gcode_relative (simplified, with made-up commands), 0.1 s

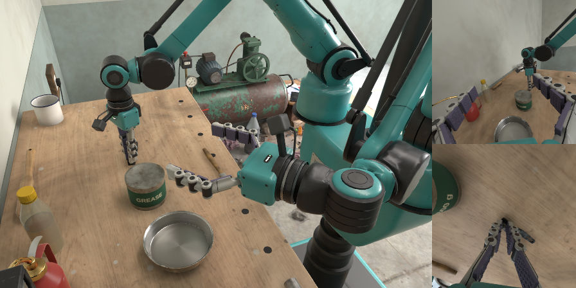R 617 -247 30, 0 0 -100, 42 -91 0, 10. L 532 120 291, 61 -79 -7, -79 -62 5, 116. Camera 649 543 619, -28 -76 -59, -94 35 1

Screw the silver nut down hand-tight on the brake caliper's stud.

T1 G91 G1 X0.0 Y0.0 Z0.0 A0.0 B0.0 C0.0 S7.6
